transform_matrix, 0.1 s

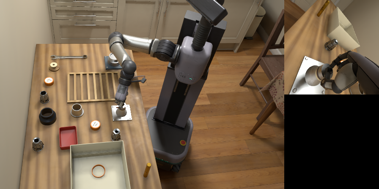R 426 -274 72, -1 0 -100, 100 -1 -1, 10, tips 17 23 91, 15 52 92, 5 38 52, -9 36 47. Base. Camera 1262 -54 1164, -65 -10 -75, -30 94 13
matrix: 0.005 1.000 -0.005 0.426 1.000 -0.005 0.001 -0.274 0.001 -0.005 -1.000 0.072; gripper: 0.010; thumb: 0.017 0.023 0.091; index: 0.015 0.052 0.092; middle: 0.005 0.038 0.052; ring: -0.009 0.036 0.047
base: 0.000 0.000 0.000

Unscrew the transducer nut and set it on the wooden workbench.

matrix: 0.512 0.859 -0.004 0.425 0.859 -0.512 0.004 -0.274 0.002 -0.005 -1.000 0.071; gripper: 0.017; thumb: 0.016 0.018 0.091; index: 0.014 0.061 0.091; middle: 0.005 0.037 0.056; ring: -0.009 0.035 0.050
